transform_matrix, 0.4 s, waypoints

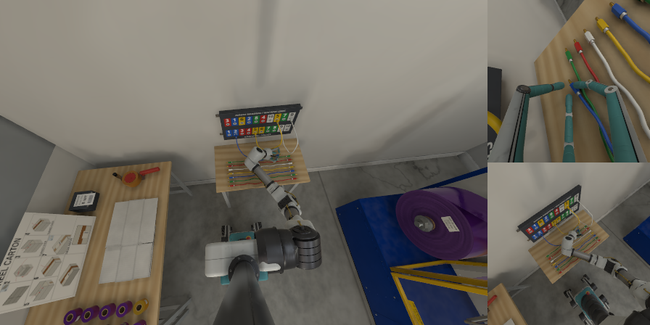R 650 -319 23, 34 -65 -68, -32 60 -73, 22, tips 0 -17 200, 16 9 200, -15 9 199. Base. Camera 44 -12 1137, 44 -4 -90, -9 -100 0
matrix: -0.883 -0.320 0.342 0.650 -0.469 0.603 -0.646 -0.319 0.001 -0.731 -0.682 0.023; gripper: 0.022; thumb: 0.000 -0.017 0.200; index: 0.016 0.009 0.200; middle: -0.015 0.009 0.199
base: 0.000 0.000 0.000

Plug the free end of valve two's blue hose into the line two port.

matrix: -0.883 -0.321 0.343 0.655 -0.469 0.604 -0.644 -0.290 0.000 -0.730 -0.683 0.019; gripper: 0.021; index: 0.015 0.009 0.199; middle: -0.015 0.009 0.200
